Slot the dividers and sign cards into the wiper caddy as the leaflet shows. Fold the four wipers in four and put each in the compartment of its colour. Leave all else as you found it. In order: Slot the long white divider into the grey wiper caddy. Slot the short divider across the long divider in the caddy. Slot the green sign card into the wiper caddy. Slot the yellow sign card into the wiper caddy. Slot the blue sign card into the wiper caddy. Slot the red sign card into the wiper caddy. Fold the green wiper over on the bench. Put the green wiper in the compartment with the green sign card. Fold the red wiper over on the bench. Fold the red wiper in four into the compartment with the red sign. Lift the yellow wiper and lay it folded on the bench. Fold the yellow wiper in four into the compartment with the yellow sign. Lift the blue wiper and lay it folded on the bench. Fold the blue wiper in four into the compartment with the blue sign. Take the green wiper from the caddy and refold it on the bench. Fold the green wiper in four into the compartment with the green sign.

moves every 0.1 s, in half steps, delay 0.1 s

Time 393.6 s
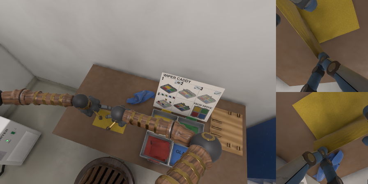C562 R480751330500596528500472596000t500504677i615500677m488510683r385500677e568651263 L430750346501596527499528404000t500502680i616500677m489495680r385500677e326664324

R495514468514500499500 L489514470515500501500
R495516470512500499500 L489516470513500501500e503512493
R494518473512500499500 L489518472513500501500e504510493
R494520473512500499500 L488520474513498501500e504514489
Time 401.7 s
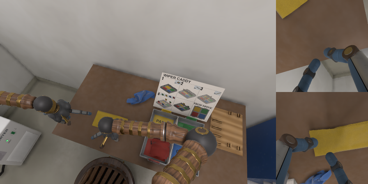C562 R467748309500599516463485592033t500474679i646500658m500526679r354500658e563647273 L391738333500598518499518402018t500519679i646500657m500481679r354500657e293632317

R485516524496470499500
R486516526493468497500
R484516526493468497500
R483516524495468497500
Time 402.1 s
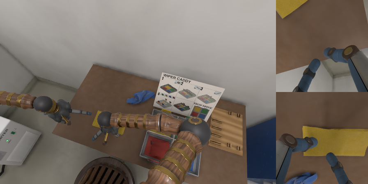C562 R463752315499599511442490581034t500473679i646500658m500527679r354500658e557643281 L391738333500598518499518402018t500519679i646500657m500481679r354500657e293632317

R484514526496468499500e468478540
R484514526496468499500e466478541
R483516524495468497500
R485516524495470497500
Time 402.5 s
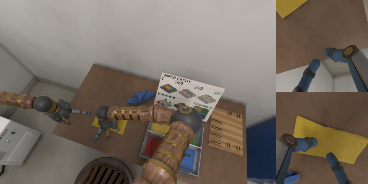C562 R459756321499600506423495564034t500473679i646500658m500527679r354500658e550639290 L391738333500598518498518402018t500519679i646500657m500481679r354500657e293632317

R484516526496470499500
R484516526496468499500
R485516524495468497500
R487516522495470497500e458490530
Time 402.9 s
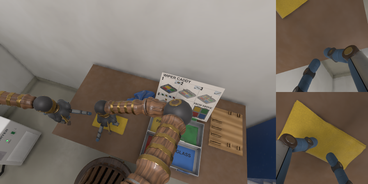C562 R455760327500600502410499543034t500473679i646500658m500527679r354500658e541637297 L391738333500598518498518402018t500519679i646500657m500481679r354500657e293632317

R488520519496474499500
R491526514498482500500
R497536505
R500534500
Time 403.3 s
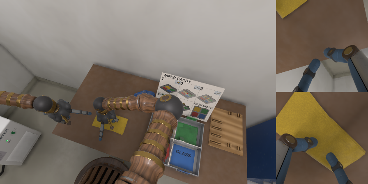C562 R453766331500600499405500530034t500473679i646500658m500527679r354500658e535639300 L391738333500598518499518402018t500519679i646500657m500481679r354500657e293632317

R501524498
R501512498
hold
hold
